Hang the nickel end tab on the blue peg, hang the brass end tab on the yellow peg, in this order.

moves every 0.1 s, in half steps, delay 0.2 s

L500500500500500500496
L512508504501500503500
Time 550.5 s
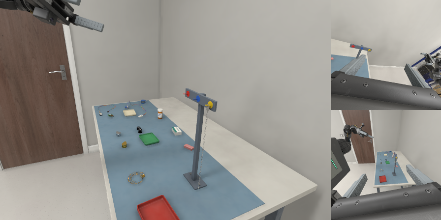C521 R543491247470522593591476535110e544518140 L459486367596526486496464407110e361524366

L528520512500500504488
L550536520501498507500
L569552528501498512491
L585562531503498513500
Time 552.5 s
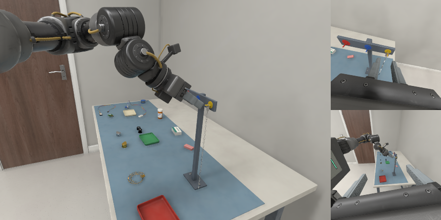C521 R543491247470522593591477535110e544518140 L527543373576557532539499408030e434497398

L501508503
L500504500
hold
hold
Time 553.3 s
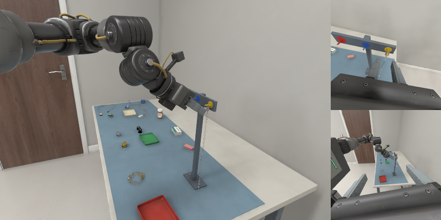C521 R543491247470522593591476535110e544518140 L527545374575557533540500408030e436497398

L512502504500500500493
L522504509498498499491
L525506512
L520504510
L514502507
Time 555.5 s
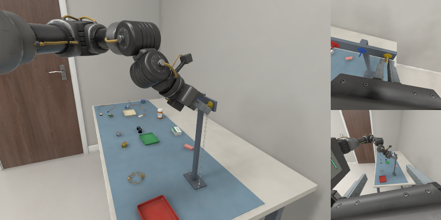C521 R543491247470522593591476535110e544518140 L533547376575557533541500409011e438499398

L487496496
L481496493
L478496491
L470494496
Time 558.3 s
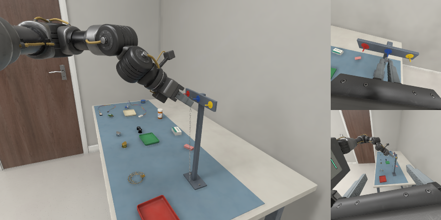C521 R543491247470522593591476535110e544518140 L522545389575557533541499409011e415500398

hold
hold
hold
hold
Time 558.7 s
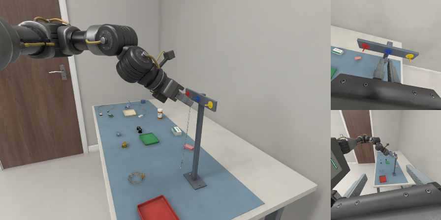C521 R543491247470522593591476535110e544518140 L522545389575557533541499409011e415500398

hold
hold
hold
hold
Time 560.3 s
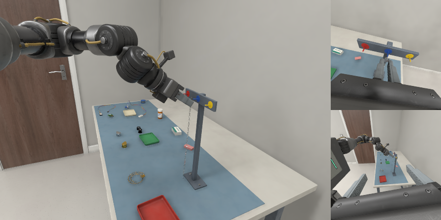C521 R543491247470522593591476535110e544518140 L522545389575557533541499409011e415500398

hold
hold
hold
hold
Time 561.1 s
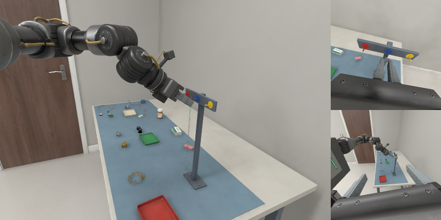C521 R543491247470522593591476535110e544518140 L522545389575557533541499409011e415500398

hold
hold
hold
hold
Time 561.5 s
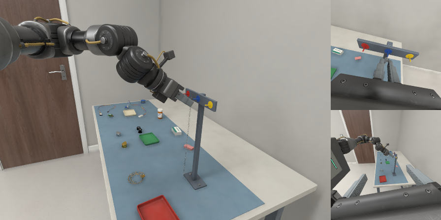C521 R543491247470522593591476535110e544518140 L522545389575557533541499409011e415500398

hold
hold
hold
hold
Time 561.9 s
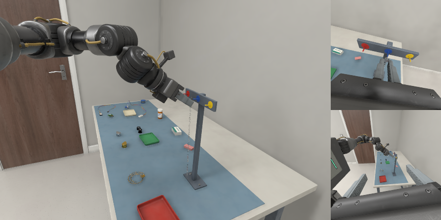C521 R543491247470522593591476535110e544518140 L522545389575557533541499409011e415500398

hold
hold
hold
hold
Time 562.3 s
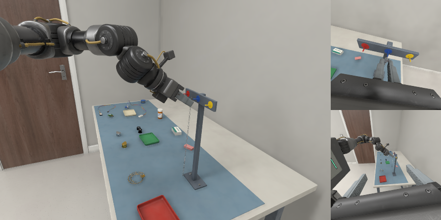C521 R543491247470522593591476535110e544518140 L522545389575557533541499409011e415500398

hold
hold
hold
hold
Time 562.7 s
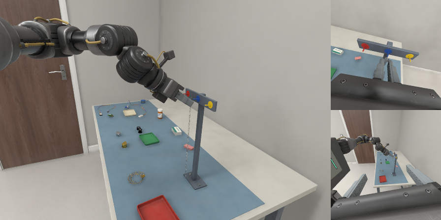C521 R543491247470522593591476535110e544518140 L522545389575557533541499409011e415500398

L504500502
L508502502
L512502504
L512502504
L511500505
L509500504
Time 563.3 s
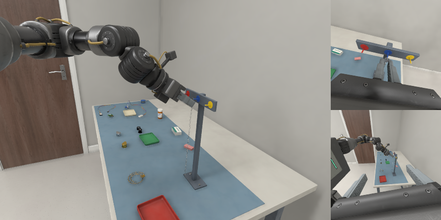C521 R543491247470522593591476535110e544518140 L524546390575557533541499409011e417500398

L509502504
L512502504
L512502504
hold
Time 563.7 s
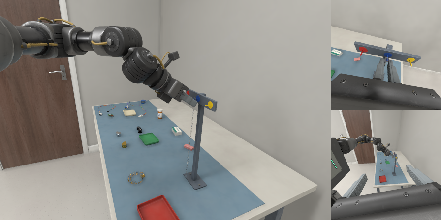C521 R543491247470522593591476535110e544518140 L526546391575557533541500409011e418501398

hold
L498500499
hold
hold
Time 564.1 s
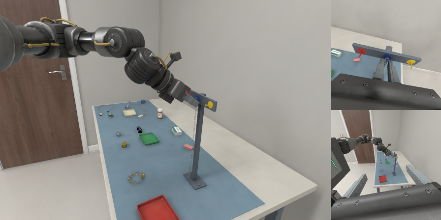C521 R543491247470522593591476535110e544518140 L527546391575557533541499409011e419501398

hold
hold
hold
hold
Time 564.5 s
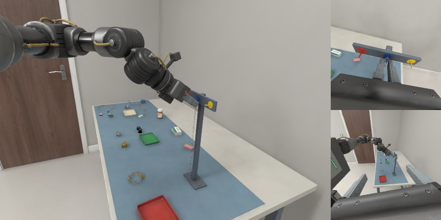C521 R543491247470522593591477535110e544518140 L527546391575557533541499409011e419501398

hold
hold
hold
hold
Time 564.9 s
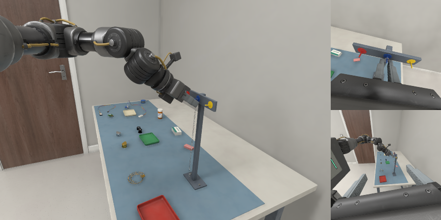C521 R543491247470522593591476535110e544518140 L527546391575557533541499409011e419501398

hold
hold
hold
hold
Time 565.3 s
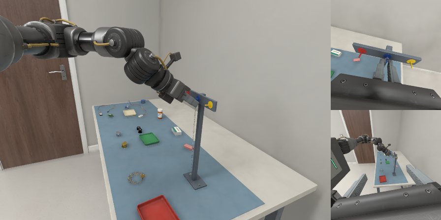C521 R543491247470522593591476535110e544518140 L527546391575557533541499409011e419501398

hold
hold
hold
hold
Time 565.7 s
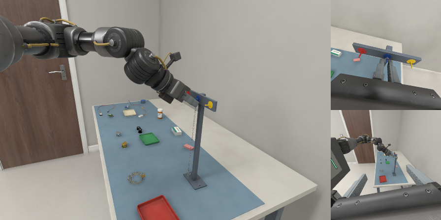C521 R543491247470522593591476535110e544518140 L527546391575557533541499409011e419501398

hold
hold
L500500500500500500513
hold
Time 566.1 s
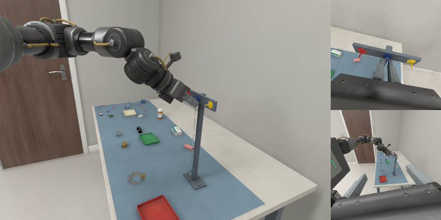C521 R543491247470522593591476535110e544518140 L527546391575557533541499409011e419501398

hold
hold
hold
L495500497
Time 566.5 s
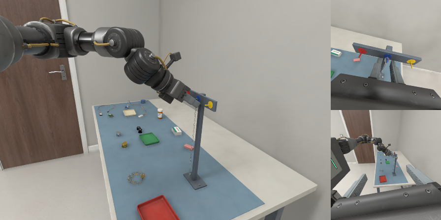C521 R543491247470522593591476535110e544518140 L527546391575557533541499409024e419501398

L487498496
L471500490
L458504486
L439522492498494504500
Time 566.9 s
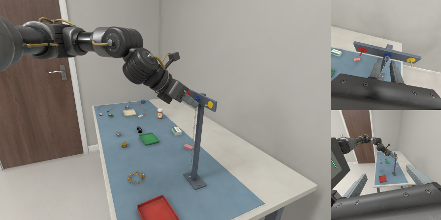C521 R543491247470522593591477535110e544518140 L524546390575557533541500409024e417501398

L423544502496488507503
L413564513495484511500e442508487
L411572516495482511505e440510486
L414580515496480513500e453514488
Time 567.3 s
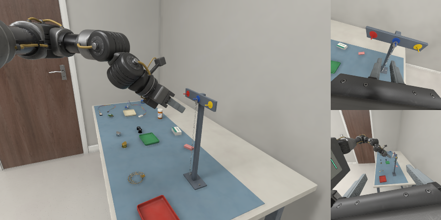C521 R543491247470522593591476535110e544518140 L511554390570561537547499412027e407501396

L420588514496480513500e463506488
L430596514496480512500e477502493
L438606516496480512503e489506499
L454606513497480510500
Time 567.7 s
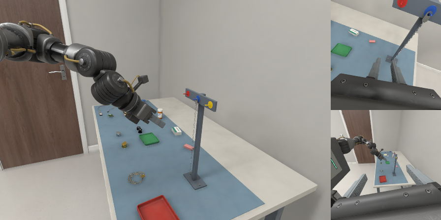C521 R543491247470522593591476535110e544518140 L495571393559568544558501419029e399503394

L461612512497482510500
L466616510497482510500
L472614511497482510503
L476612508497482510500
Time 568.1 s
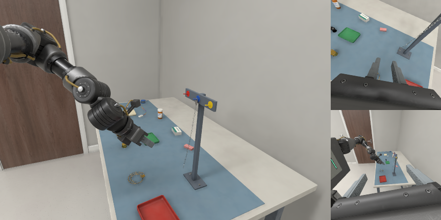C521 R543491247470522593591476535110e544518140 L486593396549572549568504427032e405505396

L478610509498482508500e581546507
L481596506499484506500e564548503
L483576503497488505500
L492546503498492504500
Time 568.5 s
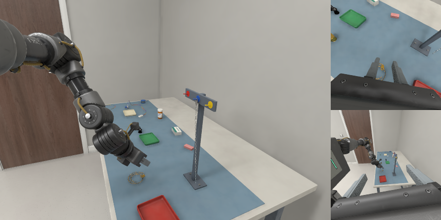C521 R543491247470522593591477535110e544518140 L482614398538575554576507435035e421513397

L496528500
L498514499
hold
L500502500
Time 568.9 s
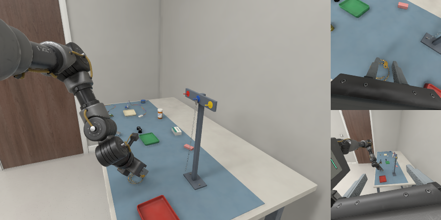C521 R543491247470522593591476535110e544518140 L481621398535576554578508438035e426517397

hold
hold
hold
hold
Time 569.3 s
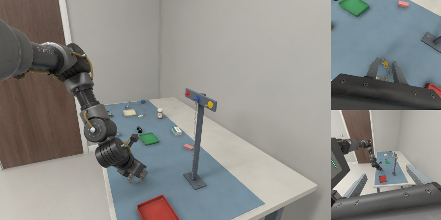C521 R543491247470522593591476535110e544518140 L481622398535576554578508438035e426517397

hold
hold
hold
hold
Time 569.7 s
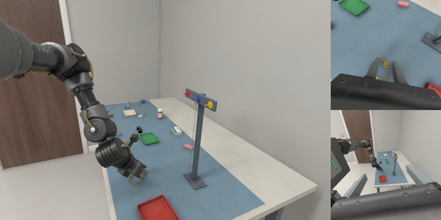C521 R543491247470522593591476535110e544518140 L481622398535576554578508438035e426517397

hold
hold
hold
hold
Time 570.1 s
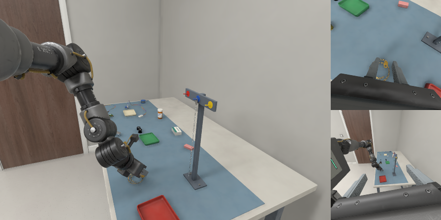C521 R543491247470522593591476535110e544518140 L481621398535576554578508438035e426517397

hold
hold
hold
hold
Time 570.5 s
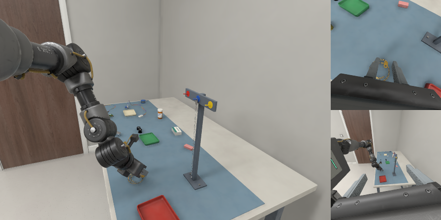C521 R543491247470522593591476535110e544518140 L481621398535576554578508438035e426517397

hold
hold
hold
hold
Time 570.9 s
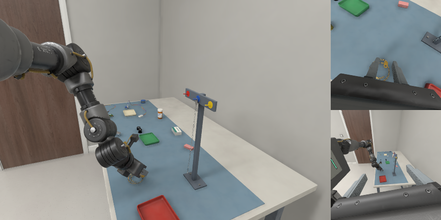C521 R543491247470522593591476535110e544518140 L481621398535576554578508438035e426517397

hold
hold
hold
L504510502501500503486
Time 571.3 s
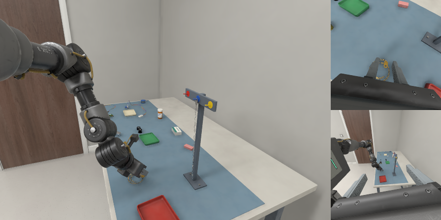C521 R543491247470522593591476535110e544518140 L481621398535576554578508438035e426517397

L507522504501502507484
L507524504501502507500
L505518503
L502512501
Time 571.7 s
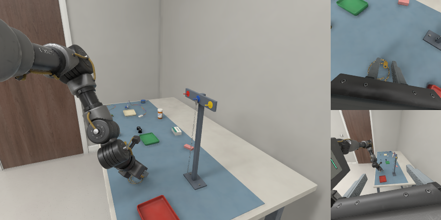C521 R543491247470522593591476535110e544518140 L482625398533577554577511437019e429519397

L500508500
L498506499
hold
hold
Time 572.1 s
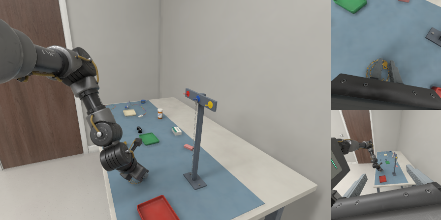C521 R543491247470522593591476535110e544518140 L482627399533577554577511437019e430520396

hold
L500500500500500500490
hold
hold
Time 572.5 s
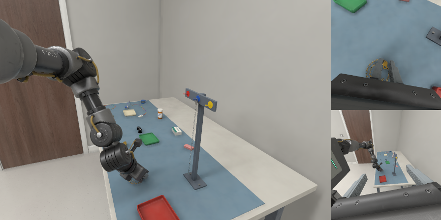C521 R543491247470522593591476535110e544518140 L482627399533577554577511437019e430520396

hold
hold
hold
hold
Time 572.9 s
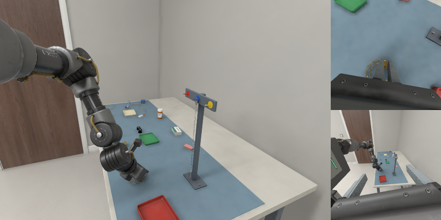C521 R543491247470522593591476535110e544518140 L482627399533577554577511437012e430520396

hold
hold
hold
hold
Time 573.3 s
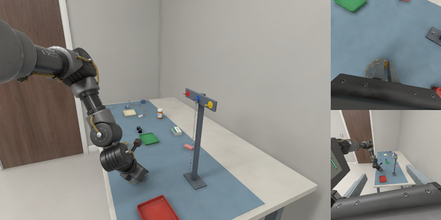C521 R543491247470522593591476535110e544518140 L482627399533577554577511437012e430520396

hold
hold
hold
hold
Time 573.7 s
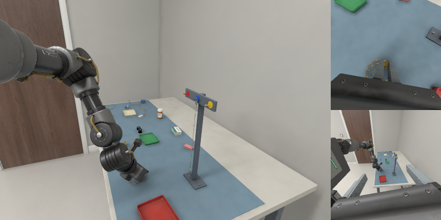C521 R543491247470522593591476535110e544518140 L482627399533577554577511437012e430520396

hold
hold
hold
hold
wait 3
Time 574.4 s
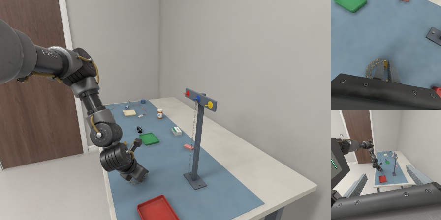C521 R543491247470522593591476535110e544518140 L482627399533577554577511437012e430520396

hold
hold
hold
hold
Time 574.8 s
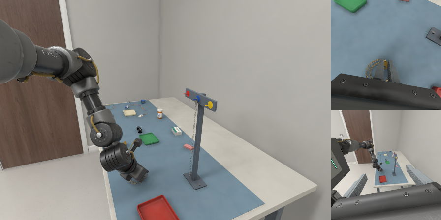C521 R543491247470522593591476535110e544518140 L482627399533577554577511437012e430520396

hold
hold
hold
hold
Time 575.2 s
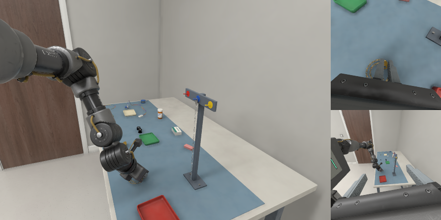C521 R543491247470522593591476535110e544518140 L482627399533577554577511437012e430520396

hold
hold
hold
hold
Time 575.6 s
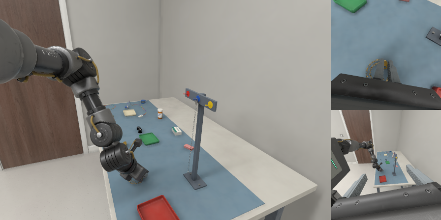C521 R543491247470522593591476535110e544518140 L482627399533577554577511437012e430520396

hold
hold
hold
hold
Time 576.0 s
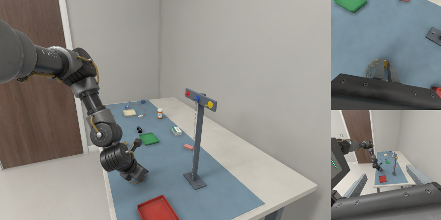C521 R543491247470522593591476535110e544518140 L482627399533577554577511437012e430520396

hold
hold
hold
hold
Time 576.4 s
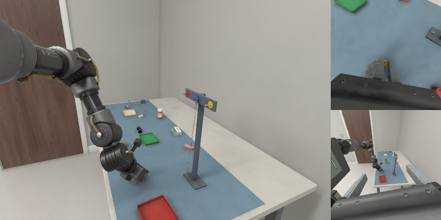C521 R543491247470522593591476535110e544518140 L482627399533577554577511437012e430520396

hold
hold
L501486498
L501472498498496499500
